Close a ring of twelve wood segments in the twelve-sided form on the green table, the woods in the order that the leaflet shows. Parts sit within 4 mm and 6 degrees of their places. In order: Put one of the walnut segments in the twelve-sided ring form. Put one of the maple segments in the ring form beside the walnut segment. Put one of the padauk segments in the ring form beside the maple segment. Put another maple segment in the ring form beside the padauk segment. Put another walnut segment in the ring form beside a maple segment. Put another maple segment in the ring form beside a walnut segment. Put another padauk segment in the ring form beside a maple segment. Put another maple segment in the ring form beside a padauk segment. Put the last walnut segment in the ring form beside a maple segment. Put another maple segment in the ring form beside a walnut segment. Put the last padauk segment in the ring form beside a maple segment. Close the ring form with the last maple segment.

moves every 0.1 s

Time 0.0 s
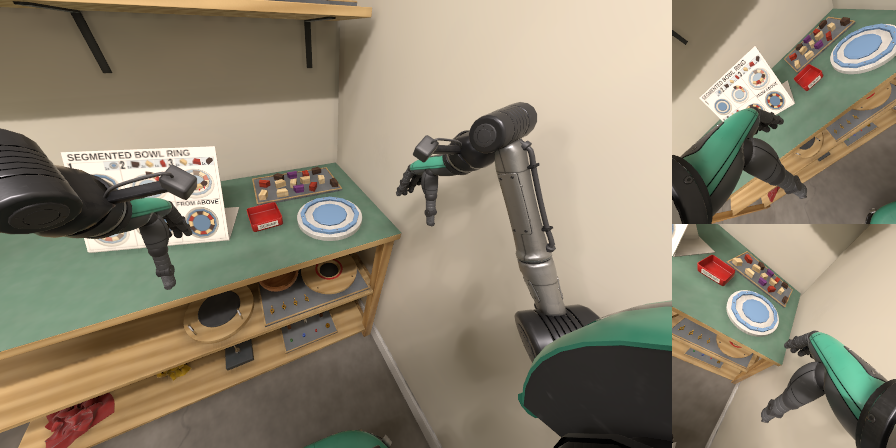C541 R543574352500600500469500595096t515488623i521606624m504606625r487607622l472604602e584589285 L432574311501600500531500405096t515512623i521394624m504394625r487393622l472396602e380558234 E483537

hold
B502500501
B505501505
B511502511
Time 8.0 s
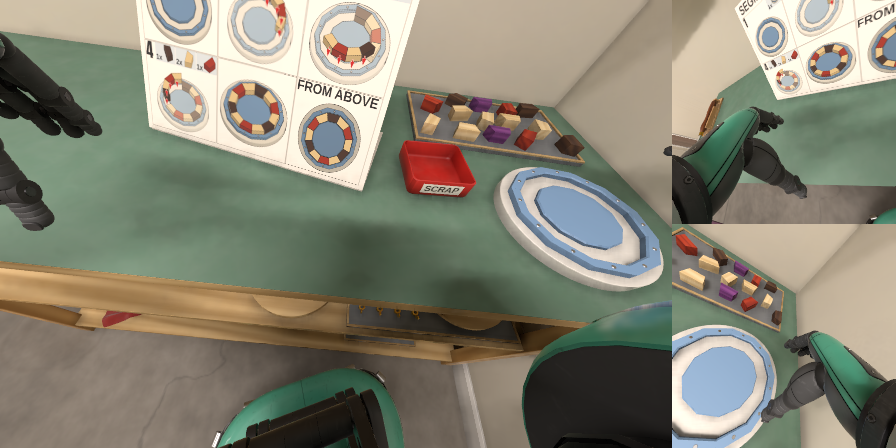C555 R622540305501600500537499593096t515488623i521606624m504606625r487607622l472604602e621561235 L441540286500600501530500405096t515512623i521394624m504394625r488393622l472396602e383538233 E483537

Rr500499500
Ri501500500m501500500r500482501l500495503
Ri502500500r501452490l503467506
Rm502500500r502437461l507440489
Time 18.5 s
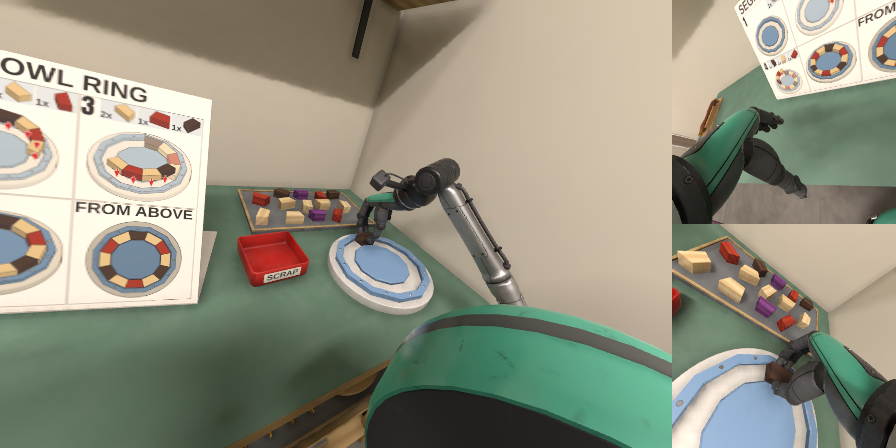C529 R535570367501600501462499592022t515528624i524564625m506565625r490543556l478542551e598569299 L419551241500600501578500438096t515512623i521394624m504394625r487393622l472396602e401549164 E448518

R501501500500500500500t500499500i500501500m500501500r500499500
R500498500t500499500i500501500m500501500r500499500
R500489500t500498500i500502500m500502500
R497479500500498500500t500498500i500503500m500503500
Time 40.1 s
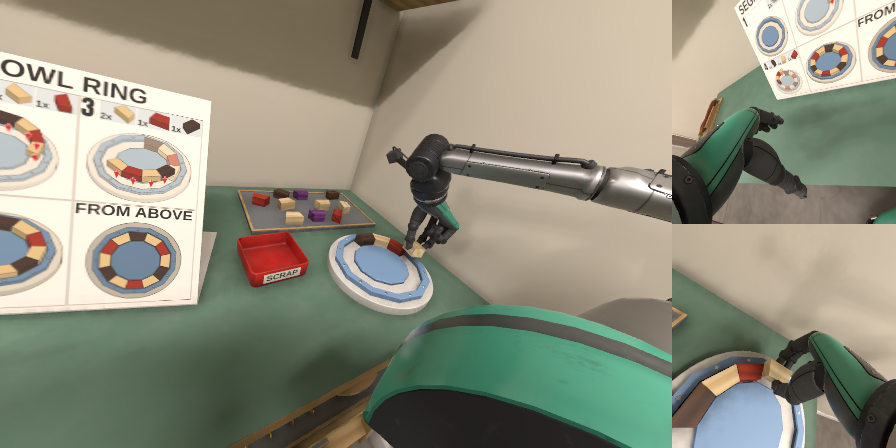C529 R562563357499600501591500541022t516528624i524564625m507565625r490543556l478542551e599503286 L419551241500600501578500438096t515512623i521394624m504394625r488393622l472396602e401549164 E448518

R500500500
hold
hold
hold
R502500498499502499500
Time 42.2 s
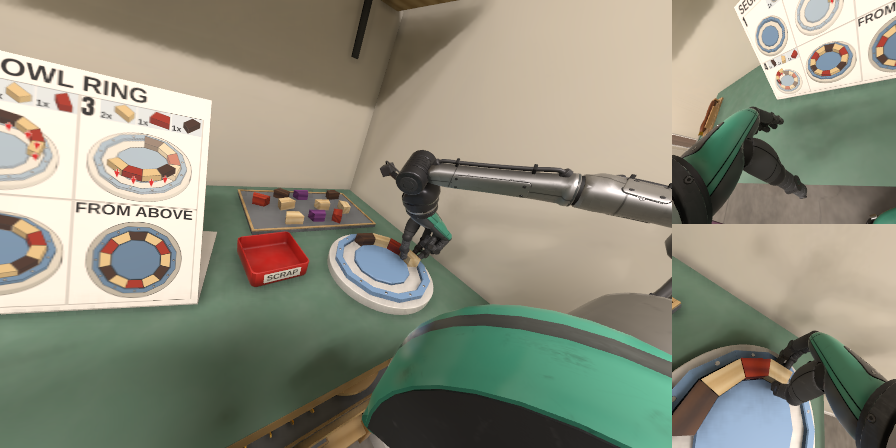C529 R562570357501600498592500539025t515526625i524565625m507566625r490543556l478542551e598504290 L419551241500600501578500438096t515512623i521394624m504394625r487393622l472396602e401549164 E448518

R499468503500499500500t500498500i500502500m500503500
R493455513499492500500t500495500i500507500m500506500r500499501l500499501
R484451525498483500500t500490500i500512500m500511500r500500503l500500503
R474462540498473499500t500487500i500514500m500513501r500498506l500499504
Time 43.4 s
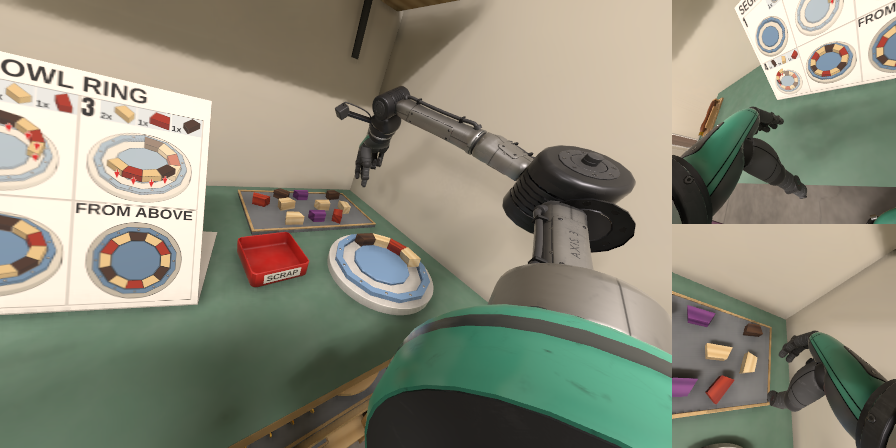C529 R527548410515599499489502599056t515511625i524582626m507582626r490540566l478539559e576512318 L419551241500600501578500438096t515512623i521394624m504394625r487393622l472396602e401549164 E448518

R470505548503467498500
R472509545503469499500
R475521541503472499500
R479531537503475500500
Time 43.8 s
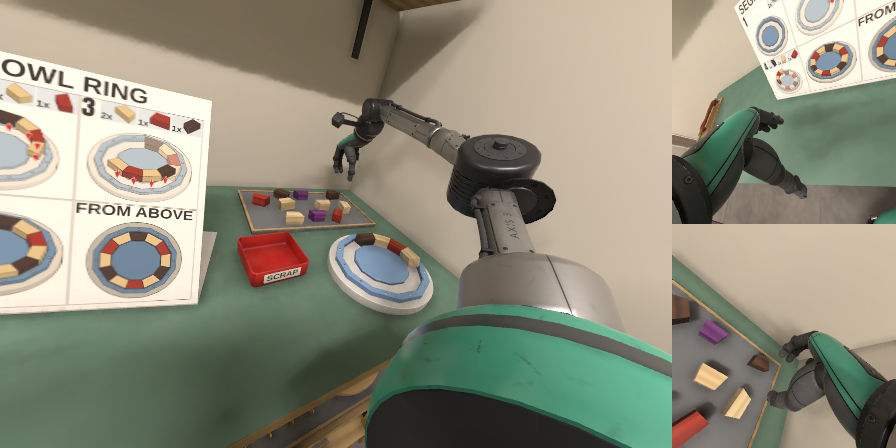C529 R515554428517598508448502586056t515511625i524582626m507582626r490540566l479539559e557514327 L419551241500600501578500438096t515512623i521394624m504394625r487393622l472396602e401549164 E448518

R485535526503483500500e468521513
R493533514503491500500
R498520505
hold
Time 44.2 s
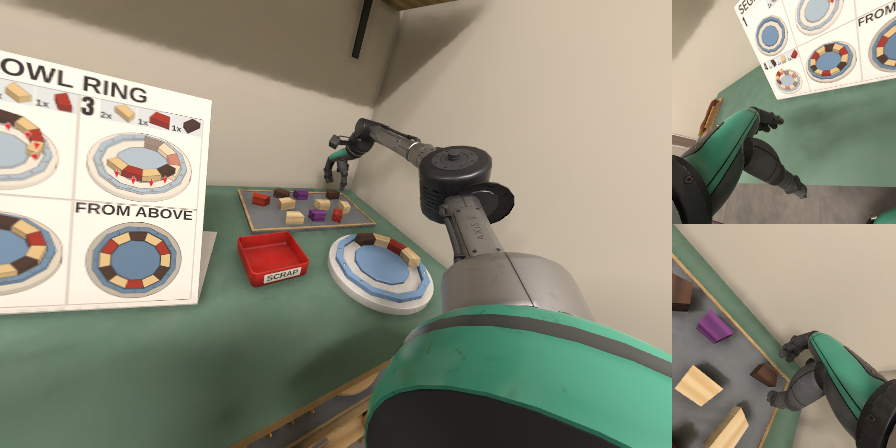C529 R512565433516598512438500579056t515511625i524582626m507582626r490540566l479539559e549521331 L419551241500600501578500438096t515512623i521394624m504394625r487393622l472396602e401549164 E448518

R500501500
hold
hold
hold
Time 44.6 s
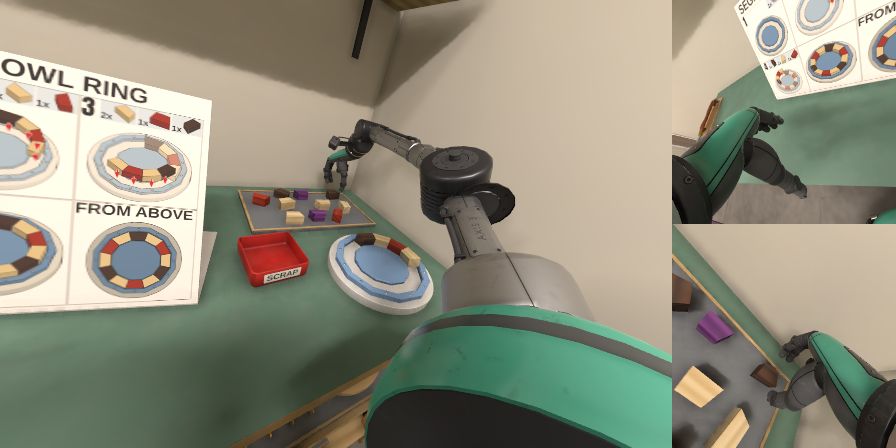C529 R512565433516598512438500579056t515511625i524582626m507582626r490540566l479539559e549521331 L419551241500600501578500438096t515512623i521394624m504394625r487393622l472396602e401549164 E448518

R499506499500499500500t500502500i500498500m500498500
R498513498500498500500t500507500i500493500m500492500
R499516498t500512500i500488500m500488500
R500514499t500511500i500488500m500487500
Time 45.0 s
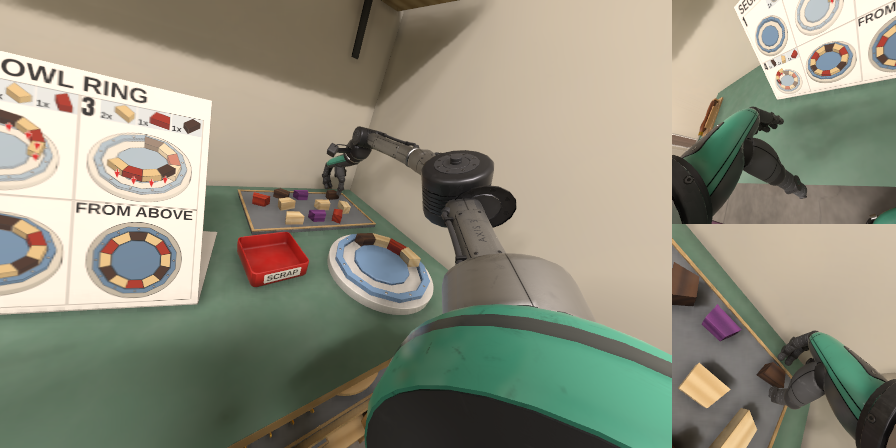C529 R511570433516598512437500578039t515519625i524573626m507573626r490540566l479539559e550522331 L419551241500600500578500438096t515512623i521394624m504394625r487393622l472396602e401549164 E448518

R500511500t500511500i500488500m500489500
R500509500t500509500i500494500m500494500
R500505500t500504500i500496500m500496500
Rt500500499m500498499
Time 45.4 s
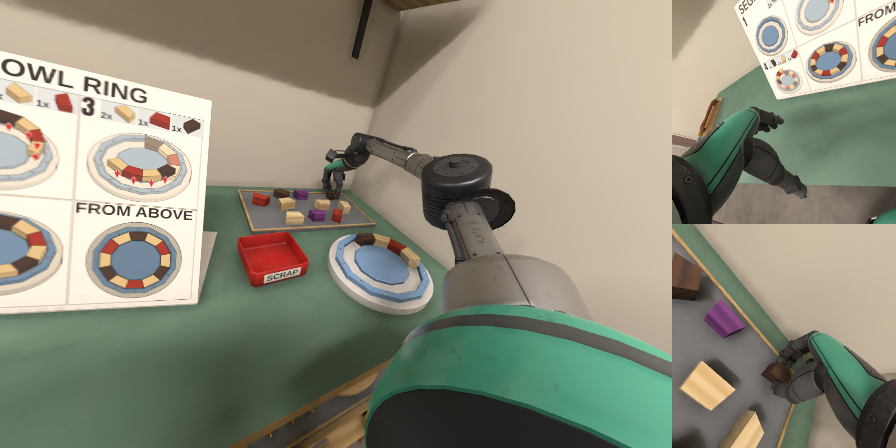C529 R511573433515598513437500578024t515526625i524565626m507565626r490540566l479539559e551523331 L419551241500600501578500438096t515512623i521394624m504394625r487393622l472396602e401549164 E448518

Rt500505498i499495499m499496498r500500499
R500497500t501510497i499494498m499494498r500500497l500500497
R500485500t501513497i499493498
R500468499t501514497m500494498r500500497
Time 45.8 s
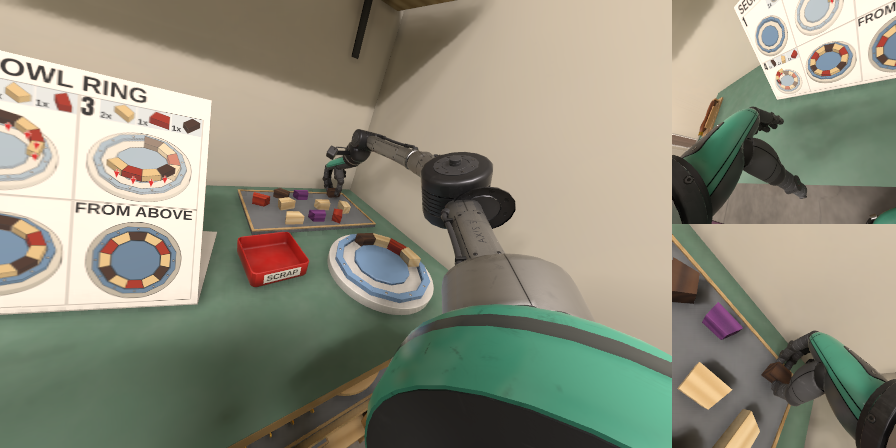C529 R511569433515598512437500578022t515527624i524564625m506564625r490540563l479539557e551523331 L419551241500600500578500438096t515512623i521394624m504394625r487393622l472396602e401549164 E448518

R502450495500498500500i499493498r500500497l501501498
R506439489500497500500l501501498
R512438479500495500500t501512497r500500497l501501498
R519444468500492500500t501510497i499494498m500495498r500500497l500500498
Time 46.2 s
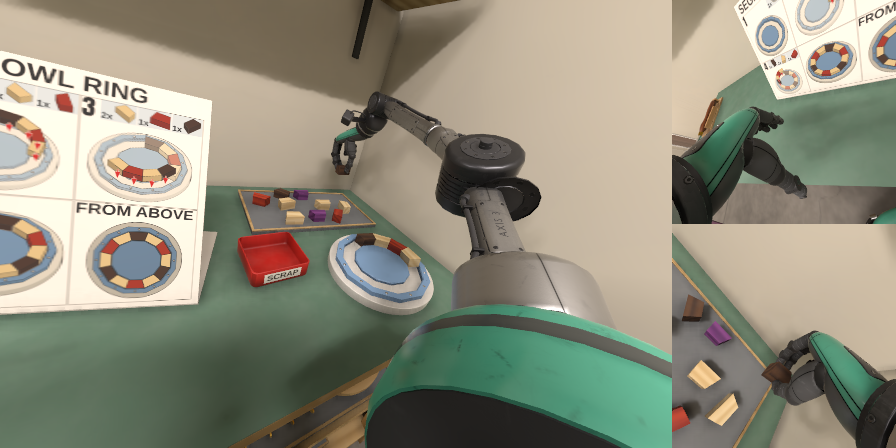C529 R515545427515598514433500574022t515527624i524564625m506564625r490540560l479540554e553515328 L419551241500600500578500438096t515512623i521394624m504394625r487393622l472396602e401549164 E448518

R526456458499489500500t501509498i499495499l500500498
R531468450499487500500t501508498m500496499r500501497l500500498e559514484
R533481444499485500500t501509498l500501498e558542488
R534488441499484500500e544563494
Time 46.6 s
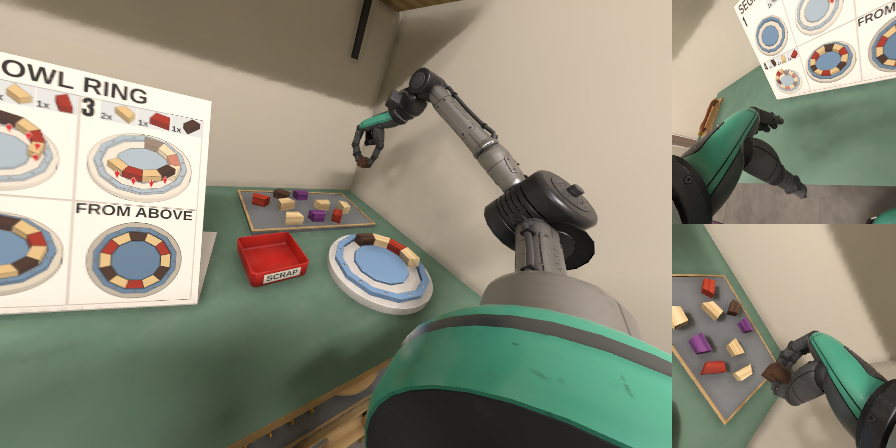C529 R528533406511598517420499560022t515527624i524564626m507564625r491541557l479541552e577521322 L419551241500600501578500438096t515512623i521394624m504394625r487393622l472396602e401549164 E448518

R534494440499483499500r499501499
R533497441499484499500
R528500451499487499500t500508499i499496499r499502499
R522501464498491499500t500507499m500497499
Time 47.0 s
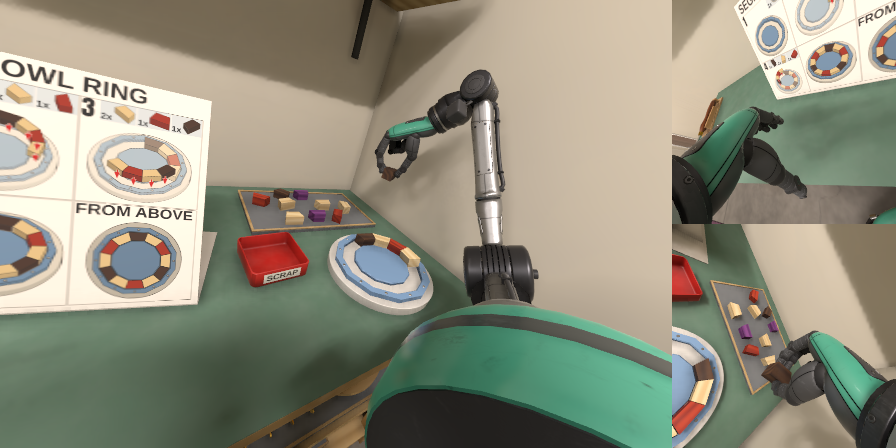C529 R541532385507598519410498543022t515527624i524564626m507564626r490542556l478541551e581550323 L419551241500600500578500438096t515512623i521394624m504394625r487393622l472396602e401549164 E448518

R518501471498492498500r500501500e499516498
R517502472499492498500t500506499e508510493
R517503472499493499500i500497499m500498499r500500501l500500501e518506486
R517504473498493499500t500505499r500500502e523503482
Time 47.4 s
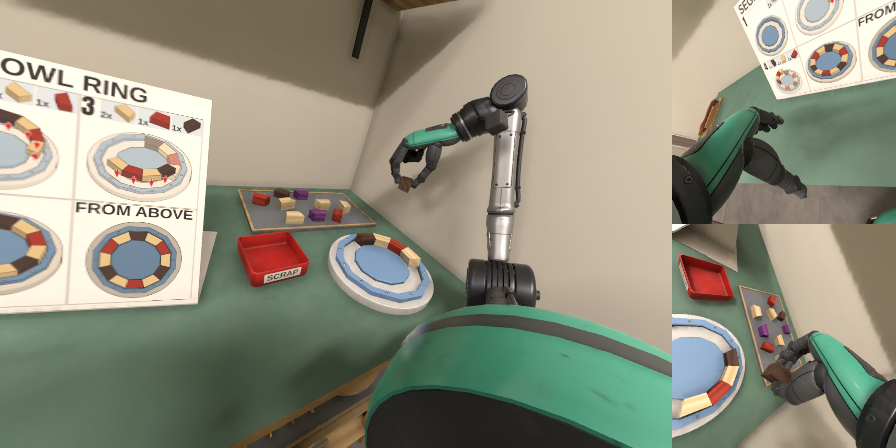C529 R548533373506598520406499533023t515526625i524564626m507564626r490542557l478541552e584556320 L419551241500600501578500438096t515512623i521394624m504394625r487393622l472396602e401549164 E448518

R517505473499493500500i500498499r500499502l500499502e524504479
R517507473499493500500t501504499r500499502e522505479
R518509471499493500500t501505499e522507476
R523521462499490499500t501506498l501500501e524517467
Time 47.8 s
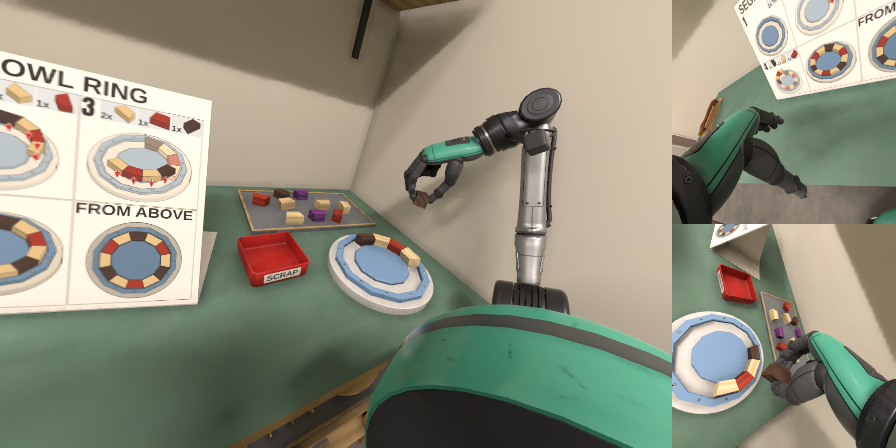C529 R555537362504598520403499523023t515526625i524564625m507564625r490541559l478540554e593558311 L419551241500600500578500438096t515512623i521394624m504394625r487393622l472396602e401549164 E448518

R526534457499489500500t501508498i500496499m499497499l501500500e527526454
R523547462499490500500t500509498r500501499l501501499e528526442
R516552473499493500500t501510498i499495499m499495498r500501498l500501498e526519437
R508545484499496500500t501512497i499494499e520508446
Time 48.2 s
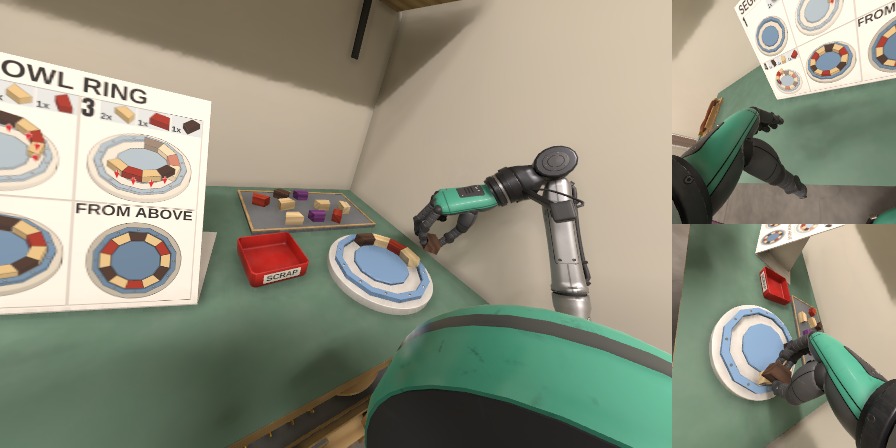C529 R564556348502598520401500511022t515527624i524564625m506564625r490542558l478541552e604568289 L419551241500600500578500438096t515512623i521394624m504394625r487393622l472396602e401549164 E448518

R503533493m500494498r500501498l500500498e514499461
R501517498l500500499e508496479
R501506499t501510498m500495498
Rt501509498
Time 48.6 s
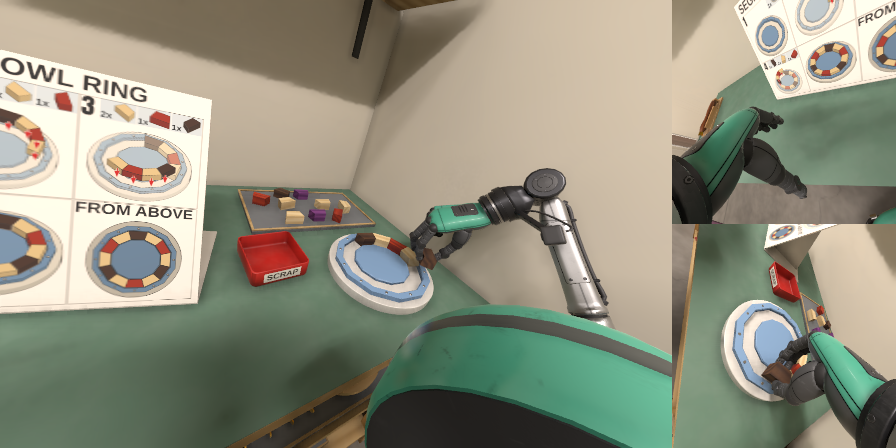C529 R564562347502598520400500510022t515527624i524564626m506564625r490543556l478541551e608568279 L419551241500600501578500438096t515512623i521394624m504394625r487393622l472396602e401549164 E448518

hold
Rt500508499i499495499m500496499
Ri499496499m500497499
Rt500508498
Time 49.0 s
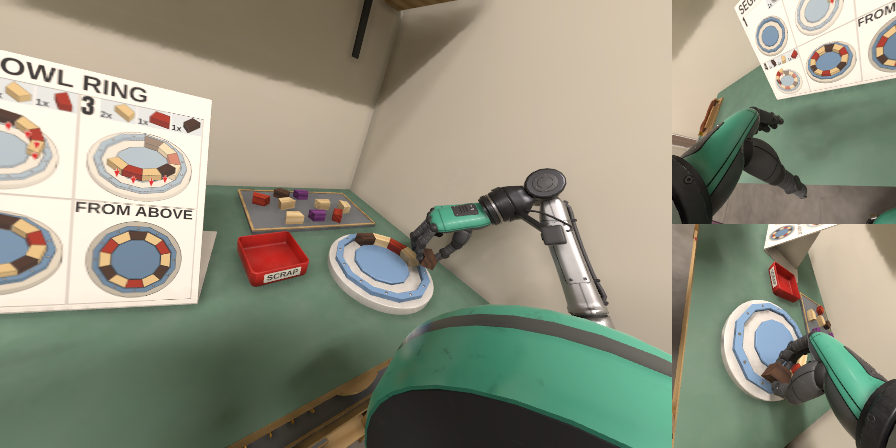C529 R564562347502598519400500510022t515526625i524563626m506564625r490543556l478541551e608568279 L419551241500600501578500438096t515512623i521394624m504394625r487393622l472396602e401549164 E448518

Rt501507498i499497499
R499501500t501504499i500498499m500498499r500499502l501500502
R497503499r500499503l501499503
R495506498499499501500t501505499i500497499
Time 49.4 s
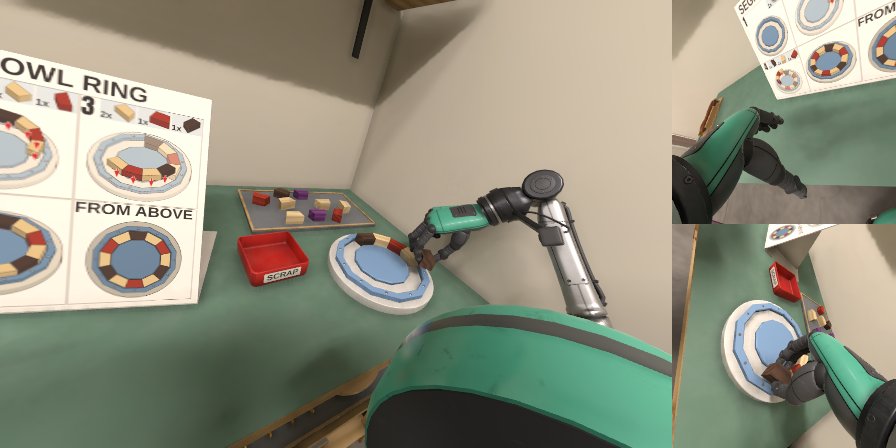C529 R564563347502598519400500510023t515526624i524564625m506564625r490542559l479541553e608568278 L419551241500600501578500438096t515512623i521394624m504394625r487393622l472396602e401549164 E448518

R496508498t501508498i499496499m500497499
R498509500t501510498m500496499r500500499l500500499
R499510501i499495499r500501498l500501498
R498511502r500501497
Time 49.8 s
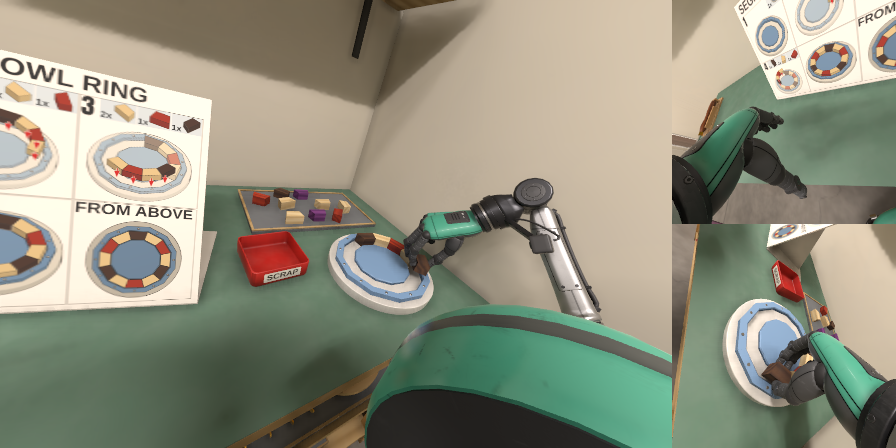C529 R563567347501598519400499509022t515527624i524564626m506564625r490542558l478541553e608569277 L419551241500600501578500438096t515512623i521394624m504394625r487393622l472396602e401549164 E448518

R498511502l500501498
R498510501t500508498
hold
R500502500t500507499i500496499m500497499
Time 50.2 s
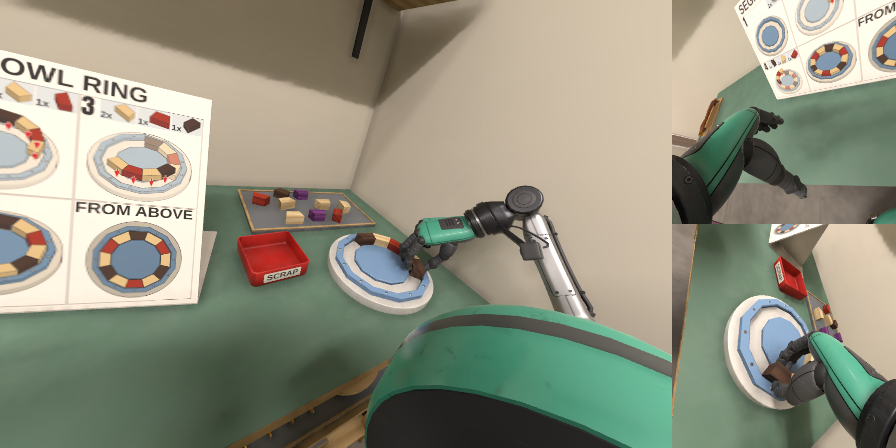C529 R562571347501598519400500509022t515527624i524564626m506564625r490543556l478542551e608571276 L419551241500600501578500438096t515512623i521394624m504394625r487393622l472396602e401549164 E448518

Rt501506499r499500501l500500501
hold
Rt501505499i499498499m500498499r500500501
Rt500501500i500499500m500499500r501500500l500500499
R501502501t500499500i500501500m500501500r501500499
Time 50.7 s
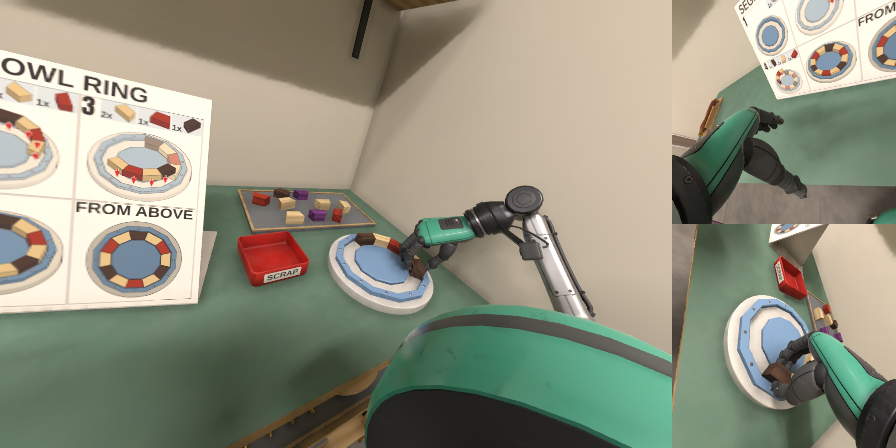C529 R562571347501598519400500509023t515526624i524564626m507564626r490543557l478542552e608571276 L419551241500600501578500438096t515512623i521394624m504394625r487393622l472396602e401549164 E448518

Rt500498500i500501500m500501500r500500499
R501499501t500497500i500502500m500502500
R501488501500501500500t500496500i500502500m500503500
R499477502500503500500t500494500i500508500m500507500r500499502l500500501
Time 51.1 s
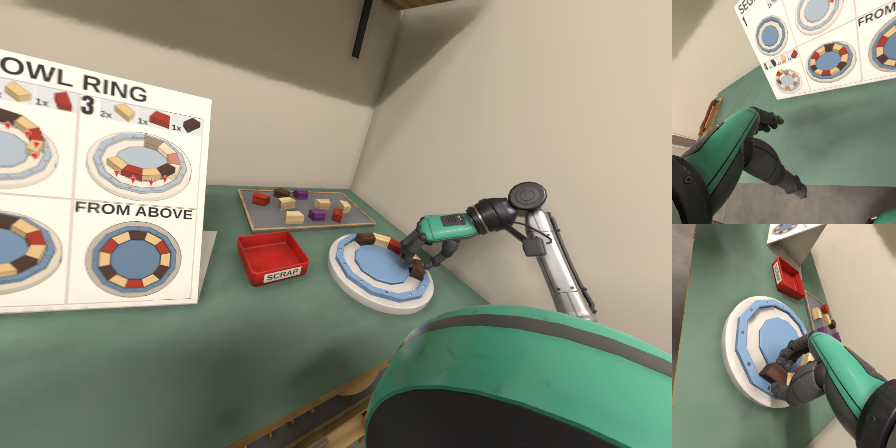C529 R562568348502598519401500510029t515523624i524567626m507567626r490543557l478542551e608570276 L419551241500600500578500438096t515512623i521394624m504394625r487393622l472396602e401549164 E448518

R494473509499511500500t500490500i500512500m500512500l501499504
R489477517499520500500t500488500i500515500m500514500r500498506l501497504
R485487526498529500500t500492500r500500504l501499504e502484513
R482495530498535501500r500499503e502484511
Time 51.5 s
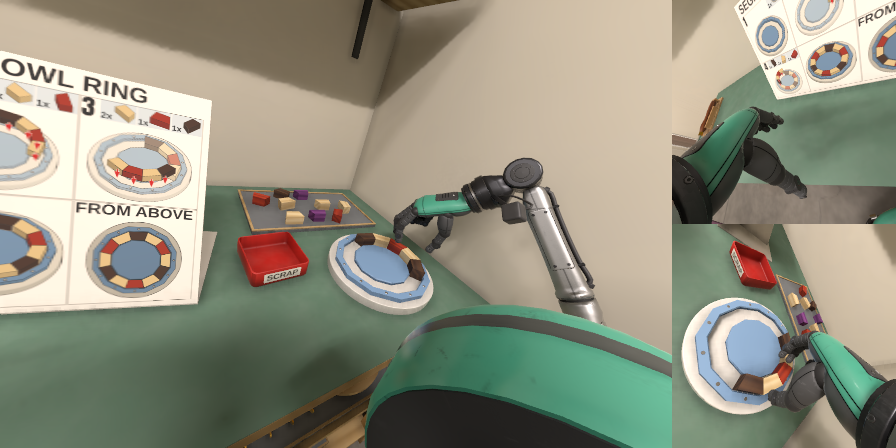C529 R557560356507599514409500541055t515512624i524582626m507581626r490541562l479540556e608565283 L419551241500600501578500438096t515512623i521394624m504394625r487393622l472396602e401549164 E448518

R481499532498537501500r500500502l500500502e500482515
R481500533499537501500l500500502e498481519
R480499533500538502500r500500502
R481500533500538502500r500500502l500500502e490486528
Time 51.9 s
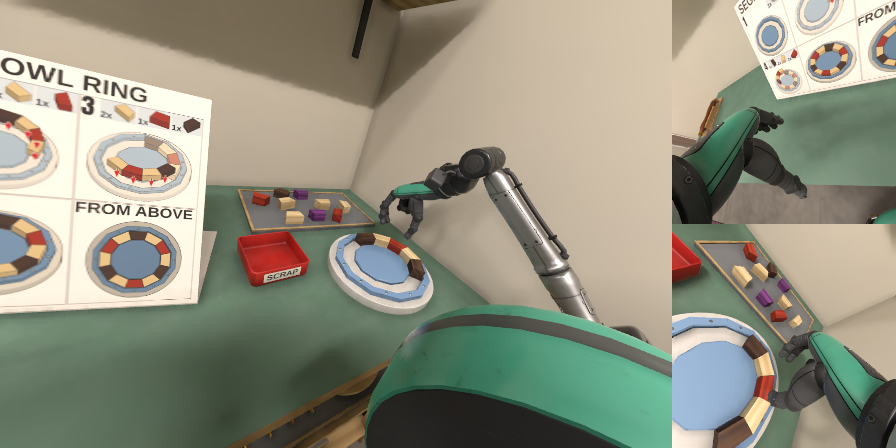C529 R549560369510599507443500582056t515512624i524583626m507582626r490541564l478540558e607556291 L419551241500600501578500438096t515512623i521394624m504394625r487393622l472396602e401549164 E448518

R481500533500538502500e484486535
R482500533500538502500r500500502
R482500533500538502500
R482499533500538502500l501499501
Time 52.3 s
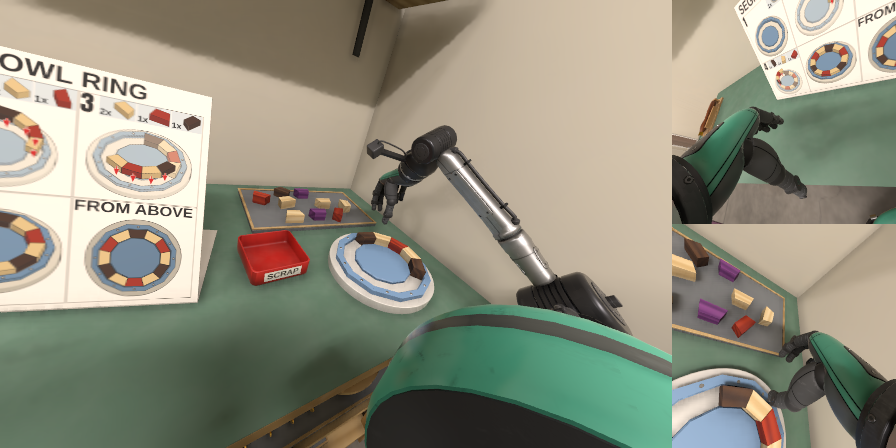C529 R541559382508600500494500600056t515512624i524583626m507582626r490541566l478540559e599549306 L420550241500600501578500438096t515512623i521394624m504394625r487393622l472396602e401549164 E448518

R482500532501538502500
R481501532501537502500
R482501532501537501500
R482500532501538501500
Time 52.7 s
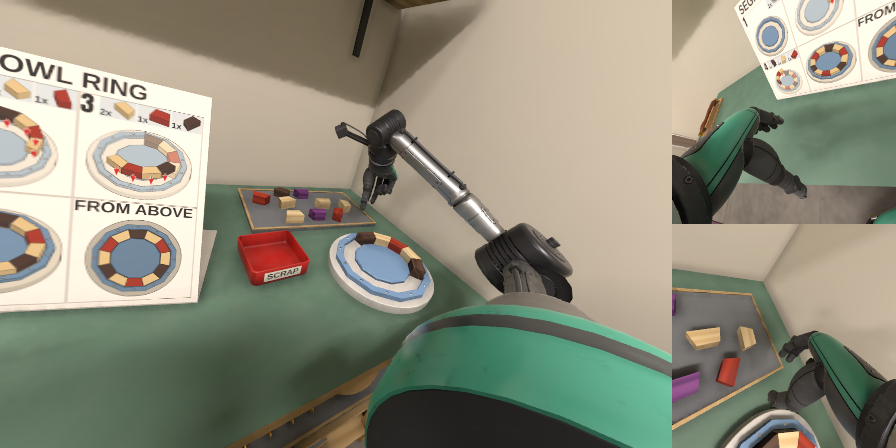C529 R533559395504600497546501589056t515512624i524583626m507582626r490541566l479539560e584541321 L420550241500600501578500438096t515512623i521394624m504394625r487393622l472396602e401549164 E448518

R482500532502538501500e450474529
R482501532503538501500e446470523 Le501497496
R483502530503536501500e441469517
R485505528502533500500e436475512
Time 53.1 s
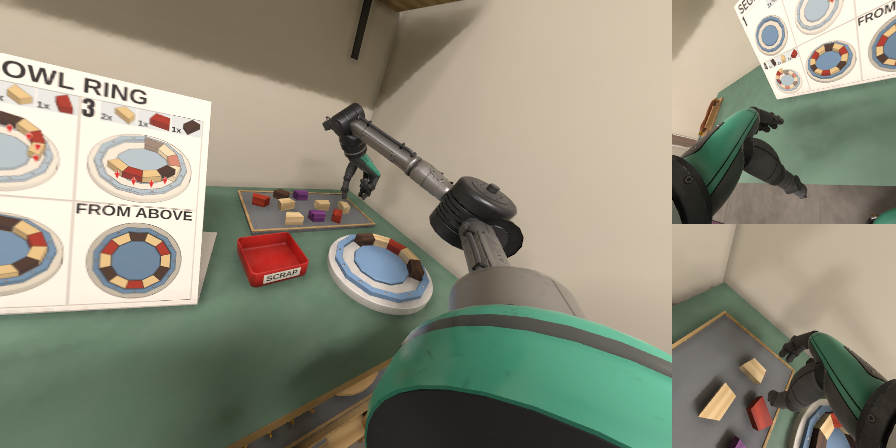C529 R525561409500600498585501553056t515512624i524583626m507582626r490541566l479539560e561530331 L419551241500600500578500438096t515512623i521394624m504394625r487393622l472396602e401549164 E448518

R488509521502524500500e448485507
R494513512502515500500e467495503
R499510505502508500500e485500501
hold
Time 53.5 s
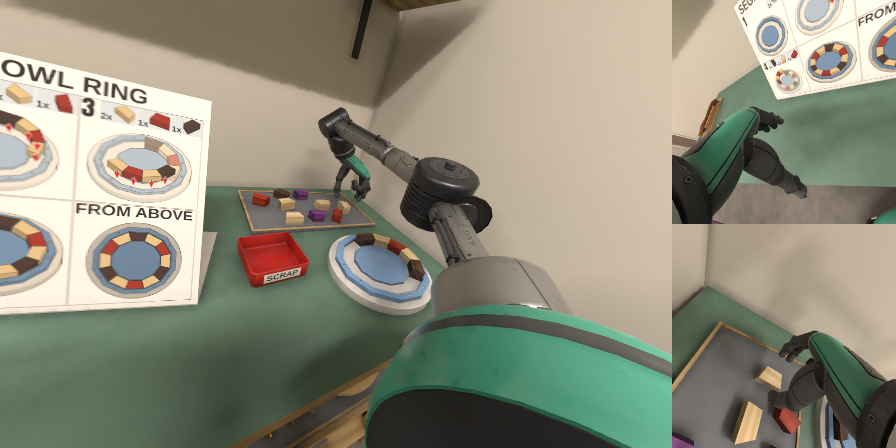C529 R522565413500600500594500535056t515512624i524583626m507582626r490541566l479539560e545526333 L419551241500600500578500438096t515512623i521394624m504394625r487393622l472396602e401549164 E448518

hold
hold
hold
R500506500499499500500t500506500i500495499m500494499
R500511501499498501500t500511500i500489499m500488499
